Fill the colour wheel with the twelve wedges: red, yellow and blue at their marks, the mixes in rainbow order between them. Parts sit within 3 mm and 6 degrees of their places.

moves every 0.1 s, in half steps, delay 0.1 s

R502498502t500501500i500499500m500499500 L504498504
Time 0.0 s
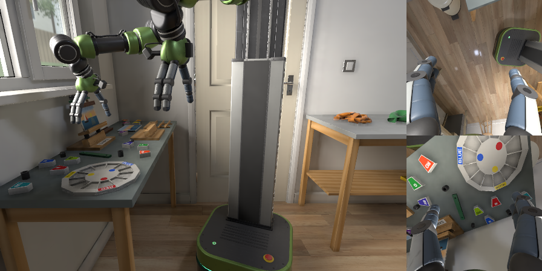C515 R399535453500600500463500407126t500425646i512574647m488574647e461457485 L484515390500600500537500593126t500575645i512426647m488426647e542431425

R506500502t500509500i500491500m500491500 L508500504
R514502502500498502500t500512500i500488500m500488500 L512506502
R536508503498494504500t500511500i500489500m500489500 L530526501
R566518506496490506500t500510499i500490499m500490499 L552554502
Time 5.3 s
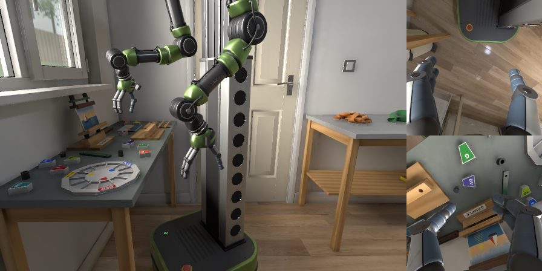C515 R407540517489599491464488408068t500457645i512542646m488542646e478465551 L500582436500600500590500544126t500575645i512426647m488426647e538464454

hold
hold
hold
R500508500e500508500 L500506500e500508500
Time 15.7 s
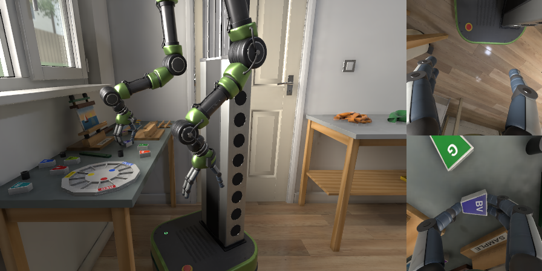C515 R405577515499600498445498416042t500470645i512529647m488529647e465488542 L501600435500600500590500544126t500575645i512426647m488426647e538482454

R511448472502470500500
R518456445502446500500
R526470421502422500500
R531482403500404500500
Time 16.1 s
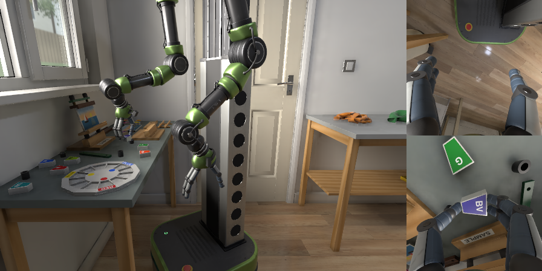C515 R407569509499600499464499407042t500470645i512529647m488529647e466487544 L501600435500600500590500544126t500575645i512426647m488426647e538482454

R533492393500394498500
R535498391500390498500
R537500389502388498500
R537498389500388498500
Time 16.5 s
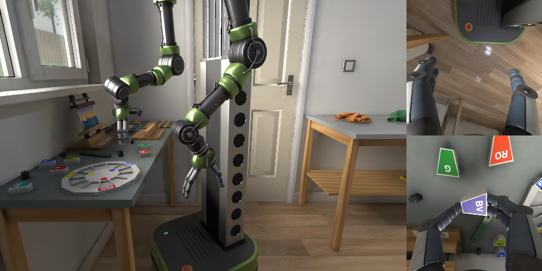C515 R412568493500600499518499402042t500470645i512529647m488529647e461488546 L501600435500600500590500544126t500575645i512426647m488426647e538482454

R537498391500388498500
R535498389498390498500
R535500391498390498500
R535500389498390498500
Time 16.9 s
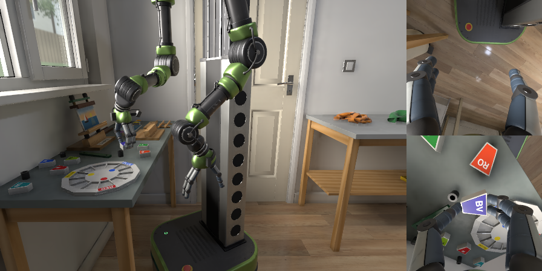C515 R419568472501600501581499441042t500470645i512529647m488529647e456488541 L501600435500600500590500544126t500575645i512426647m488426647e538482454

R535500391498388498500
R535498391498390498500
R535498395498392498500
R531500403498402498500
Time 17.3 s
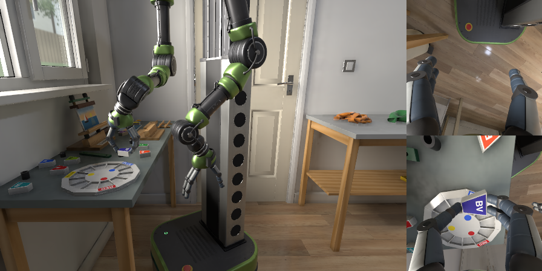C515 R424568455502600502600498496042t500470645i512529647m488529647e454489535 L501600435500600500590500544126t500575645i512426647m488426647e538482454

R524508423498420498500
R514514448496446498500
R509520472498470498500
R504522490
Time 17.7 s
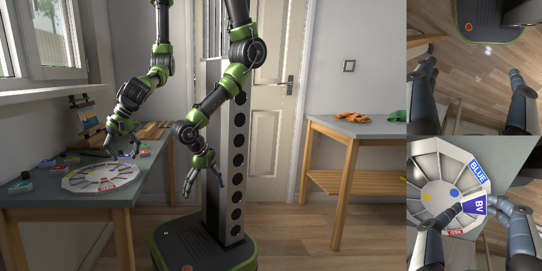C515 R429569439502600502588498547042t500470645i512529647m488529647e453489529 L501600435500600500590500544126t500575645i512426647m488426647e538482454

R502520498
R500514502
hold
hold
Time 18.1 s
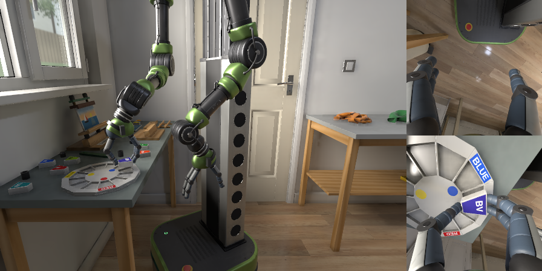C515 R429573439502600502587497550042t500470645i512529647m488529647e453488527 L501600435500600500590500544126t500575645i512426647m488426647e538482454

hold
R500504502
R500508502
R500516502
R500520502
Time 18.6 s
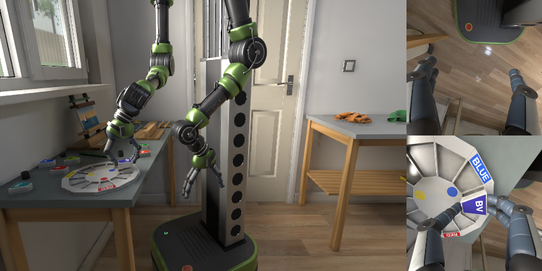C515 R429574439502600502587497550042t500470645i512529647m488529647e453488527 L501600435500600500590500544126t500575645i512426647m488426647e538482454

R500522502
R500520502498500500500
R500516502
R500512502
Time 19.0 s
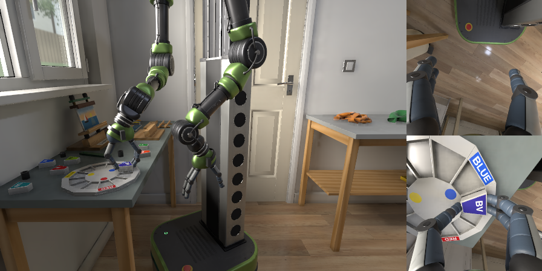C515 R429577439502600502587497550042t500470645i512529647m488529647e453488526 L501600435500600500590500544126t500575645i512426647m488426647e538482454

hold
hold
hold
R500504502t500504499i500496499m500496499
Rt500501500i500499500m500499500
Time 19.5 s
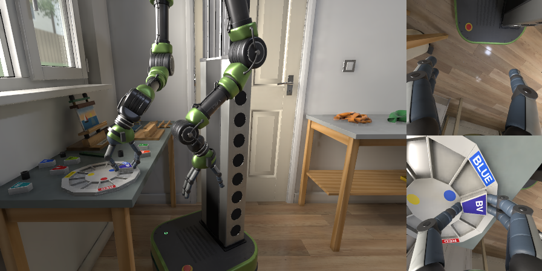C515 R429579439502600501587498550042t500470645i512529647m488529647e453488526 L501600435500600500590500544126t500575645i512426647m488426647e538482454

R500500502t500498500i500501500m500501500
R500494502t500497500i500502500m500502500
R498480502t500495500i500503500m500503500
R490466504500502500500t500492500i500507500m500507500
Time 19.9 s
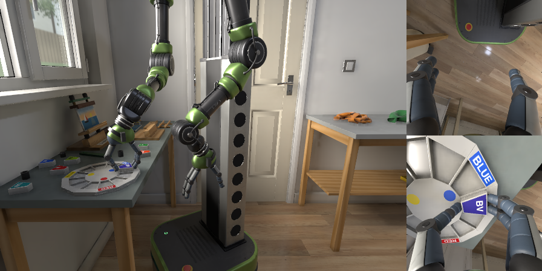C515 R429578439502600501587498550046t500469645i512531647m488531647e453488526 L501600435500600500590500544126t500575645i512426647m488426647e538482454

R466456515500508500500t500489501i500510500m500510500
R437452528500516500500
R399458543500524500500t500495500
R372468554502530500500
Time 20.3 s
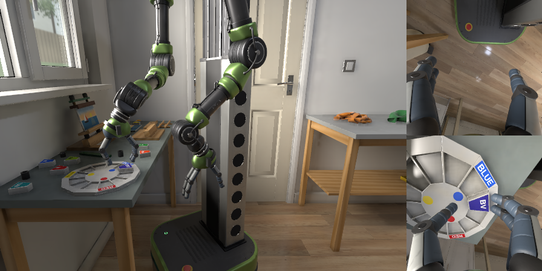C515 R426573440502600501588498548061t500460646i512538647m488538647e453489529 L501600435500600500590500544126t500575645i512426647m488426647e538482454

R354480560500532500500
R348490563500534502500
R346496565500534502500
R346500563502536502500
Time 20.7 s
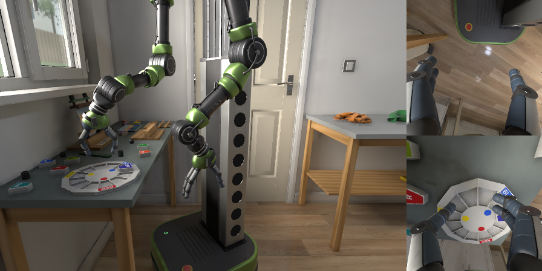C515 R400568450503600500596497529067t500457645i512541647m488541647e452489530 L501600435500600500590500544126t500575645i512426647m488426647e538482454

R354506560502534502500
R366512556502530502500
R399518543500522502500
R435522528500514502500
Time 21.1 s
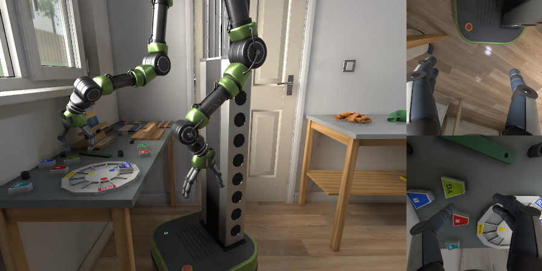C515 R375569461503600500600497509068t500457645i512541647m488542647e445488525 L501600435500600500590500544126t500575645i512426647m488426647e538482454

R468522513500508502500
R488516504
R498510502
R502504502
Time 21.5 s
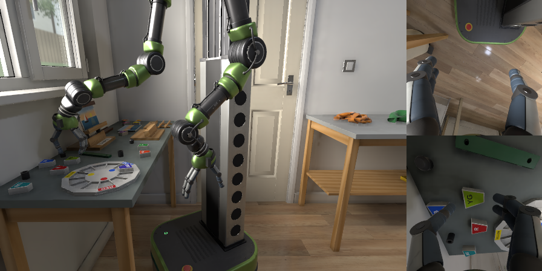C515 R366572464503600500600497503068t500457645i512541647m488542647e440487522 L501600435500600500590500544126t500575645i512426647m488426647e538482454

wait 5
R502498502
hold
hold
R502506500t500504500i500496500m500496500
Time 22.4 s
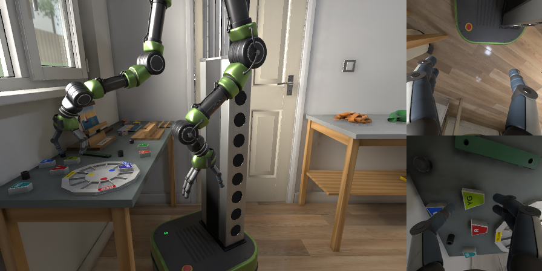C515 R367573465503600500600497503068t500457645i512541647m488542647e440487522 L501600435500600500590500544126t500575645i512426647m488426647e538482454

R502516500t500505500i500495500m500495500
R502528500t500505500
R502534500t500505500i500495500m500495500
R500530500t500505500i500495500m500495500
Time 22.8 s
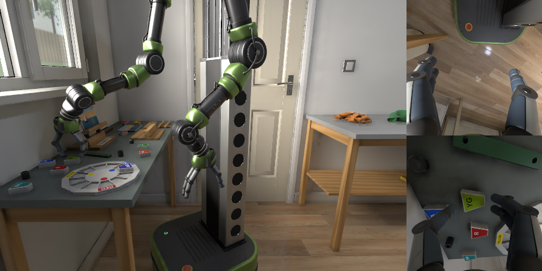C515 R367575464503600500600497503060t500461645i512538647m488538647e440487521 L501600435500600500590500544126t500575645i512426647m488426647e538482454

R500522502t500505500i500495500m500495500
Rt500505500i500495500m500495500
R502504502t500505500i500495500m500495500
Rt500505500i500494500m500495500
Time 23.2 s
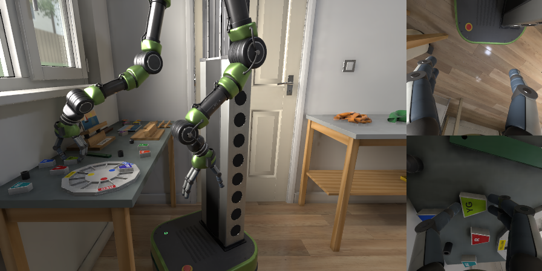C515 R366580464503600500600497503048t500467645i512532647m488532647e438486520 L501600435500600500590500544126t500575645i512426647m488426647e538482454

Rt500505500i500494500m500494500
Rt500501500i500499500m500498500
Rt500505499i500497499m500497499
R502494500t500508498i500494498m500494498
R502486500t500510497i500493498m500493498
R502472500i500493498m500493498
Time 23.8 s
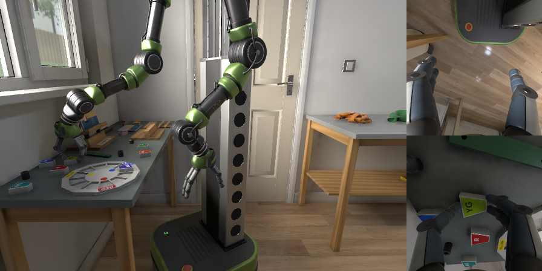C515 R367580464503600500600497503043t500469646i512529647m488529647e438486520 L501600435500600500590500544126t500575645i512426647m488426647e538482454

R502458500
R514450492500506502500t500509498i500492498m500492498
R531446475500516502500
R557454452500530500500
